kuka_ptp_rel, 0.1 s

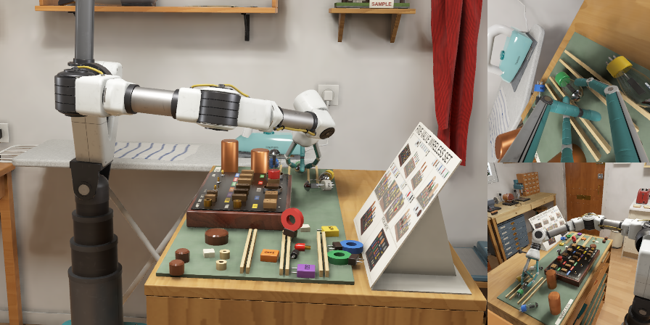R joints 92 16 -102 65 -47 52 -64, 624 200 58, -7 69 -72, 4 -72 -69, 53, tips 0 53 155, 22 7 204, -21 6 204. Torso joints 313. Base. Camera 619 -1799 527, -9 97 -23, 100 9 1

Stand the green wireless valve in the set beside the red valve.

PTP_REL {A1 1.71, A2 0.80, A3 -0.81, A4 0.87, A5 1.41, A6 0.98, A7 7.28}
GRIP(38.0)
